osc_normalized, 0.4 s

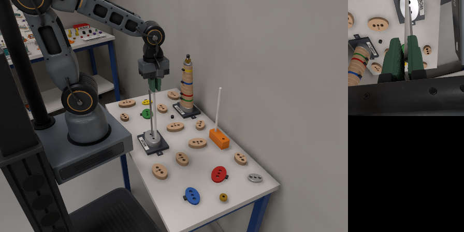R 294 -97 300, 0 1 -100, -98 21 0, 9. Base. Camera -155 -781 723, 51 65 -56, 79 -62 0

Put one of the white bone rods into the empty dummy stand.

[0.004, 0.095, -0.034, 0.000, 0.000, 0.000, 0.84, 0.000, 0.000, 0.000]
